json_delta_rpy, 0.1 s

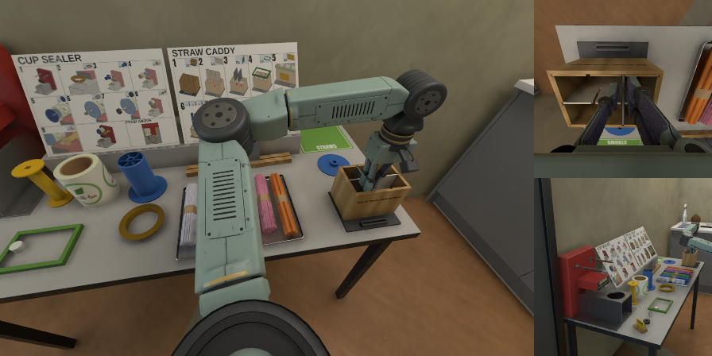R 573 -356 129, 1 0 -100, 1 100 0, 13. Base. Camera 235 -14 551, 69 -12 -72, -17 -98 0

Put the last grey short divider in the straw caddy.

{"arm": {"position": {"x": 2.7, "y": 3.6, "z": 11.0}, "rotation": {"roll": 0.0, "pitch": 0.0, "yaw": 1.0}, "grip": 0.20}}
